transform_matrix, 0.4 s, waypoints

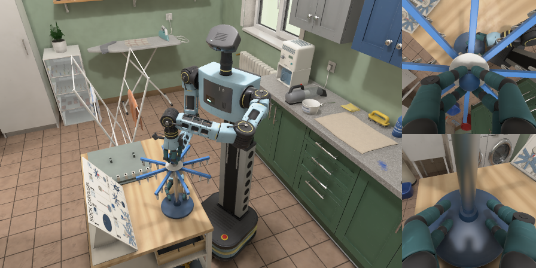R 503 76 45, 59 64 -49, 74 -68 0, 55, tips 19 -36 131, 19 36 131, -19 36 131, -19 -36 131. L 516 91 311, 0 1 -100, -90 -44 0, 4, tips 19 11 129, 19 -10 130, -19 -10 130, -19 12 131. Base. Camera 1160 881 1155, -59 -57 -57, -69 73 -1
right matrix: 0.334 0.736 0.588 0.503 0.359 -0.677 0.643 0.076 0.872 -0.004 -0.490 0.045; gripper: 0.055; thumb: 0.019 -0.036 0.131; index: 0.019 0.036 0.131; middle: -0.019 0.036 0.131; ring: -0.019 -0.036 0.131
left matrix: 0.436 -0.900 0.000 0.516 -0.900 -0.436 0.009 0.091 -0.008 -0.003 -1.000 0.311; gripper: 0.004; thumb: 0.019 0.011 0.129; index: 0.019 -0.010 0.130; middle: -0.019 -0.010 0.130; ring: -0.019 0.012 0.131
base: 0.000 0.000 0.000

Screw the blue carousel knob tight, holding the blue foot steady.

right matrix: 0.340 0.737 0.584 0.502 0.370 -0.676 0.637 0.076 0.864 -0.001 -0.503 0.040; gripper: 0.056; middle: -0.019 0.036 0.132
left matrix: -0.591 -0.807 0.003 0.516 -0.807 0.591 0.007 0.091 -0.007 0.002 -1.000 0.312; gripper: 0.000; thumb: 0.018 0.000 0.124; index: 0.019 0.009 0.120; middle: -0.019 0.008 0.120; ring: -0.019 -0.009 0.120
base: 0.000 0.000 0.001
